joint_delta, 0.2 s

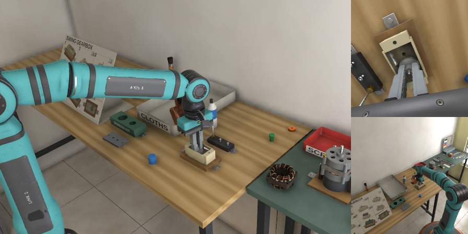R joints 18 -6 116 0 70 -97, 549 -160 51, 0 0 -100, -98 20 0, 13. Camera -139 -850 762, 57 64 -52, 71 -70 -9

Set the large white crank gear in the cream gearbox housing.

R499500500500500501513
